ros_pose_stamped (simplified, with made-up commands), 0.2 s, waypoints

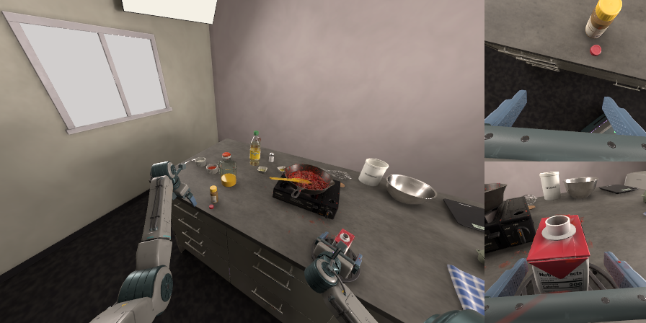R 373 -510 75, 37 -88 -29, -92 -38 0, 110. L 764 53 127, 22 -20 -95, -67 -74 0, 110. Camera 140 -30 670, 82 -27 -51, -31 -95 0
right_pose: {position: {x: 0.3726, y: -0.5098, z: 0.0748}, orientation: {x: 0.668, y: -0.448, z: 0.495, w: 0.329}}
right_gripper: {position: 0.1100}
left_pose: {position: {x: 0.7641, y: 0.0527, z: 0.1268}, orientation: {x: 0.923, y: -0.355, z: 0.141, w: 0.052}}
left_gripper: {position: 0.1097}

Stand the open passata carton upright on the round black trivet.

right_pose: {position: {x: 0.3717, y: -0.5069, z: 0.0752}, orientation: {x: 0.668, y: -0.447, z: 0.495, w: 0.330}}
left_pose: {position: {x: 0.7641, y: 0.0526, z: 0.1268}, orientation: {x: 0.923, y: -0.354, z: 0.141, w: 0.051}}
